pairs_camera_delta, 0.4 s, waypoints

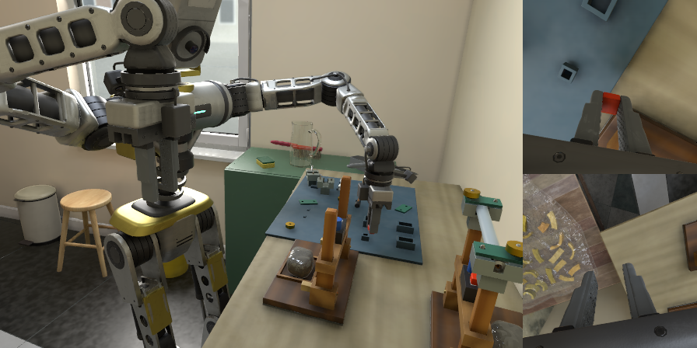R -136 18 499, -2 94 34, 44 -30 85, 29. L 288 135 958, -1 94 34, -6 34 -94, 17. Base. Camera 532, 2 -94 -34

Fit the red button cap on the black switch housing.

R: position x=+0 y=+0 z=+0 | L: position x=+5 y=-37 z=-44 rotation rx=+0.1 ry=+10.1 rz=+4.1 grip=-16 | base forward=+0 left=+0 turn_left=+0.0
